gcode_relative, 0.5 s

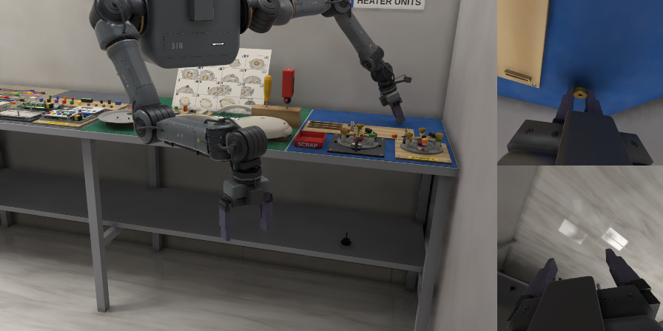R 587 -120 -2, 0 0 -100, 0 -100 0, 94. L 68 909 30, 23 40 -89, -87 50 0, 25. Base. Camera 1499 -656 531, -81 48 -34, 50 86 2

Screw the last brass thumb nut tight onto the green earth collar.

T2 G91 G1 X64.7 Y-108.2 Z24.1 A0.2 B0.0 C-0.4 S15.6
